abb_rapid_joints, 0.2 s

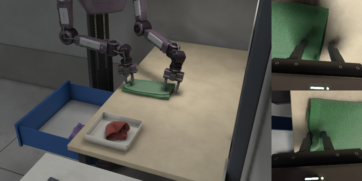R joints 4 5 -51 87 -6 -76 86, 358 60 819, 16 7 -98, 47 87 14, 27. L joints 15 -3 20 69 -24 -84 -33, 514 257 818, 2 -18 -98, 62 77 -13, 60. Torso joints 873. Base. Camera 1920 -502 1737, -81 31 -50, 36 93 0
T_ROB_R: MoveAbsJ [3.6,5.0,-51.4,87.0,-5.8,-76.3,86.4], vmax, fine, tool0;
T_ROB_R: g_MoveTo 27.3;
T_ROB_L: MoveAbsJ [15.1,-2.7,20.2,68.7,-24.0,-83.8,-33.1], vmax, fine, tool0;
T_ROB_L: g_MoveTo 59.6;
Set_torso [872.9];
Set_base [0.0,0.0,0.0];

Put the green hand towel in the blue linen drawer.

T_ROB_R: MoveAbsJ [4.5,3.8,-51.2,85.1,-5.7,-75.9,86.2], vmax, fine, tool0;
T_ROB_R: g_MoveTo 17.3;
T_ROB_L: MoveAbsJ [14.1,-3.3,19.6,69.4,-23.9,-83.6,-32.7], vmax, fine, tool0;
T_ROB_L: g_MoveTo 19.7;
Set_base [-0.1,-0.2,0.0];
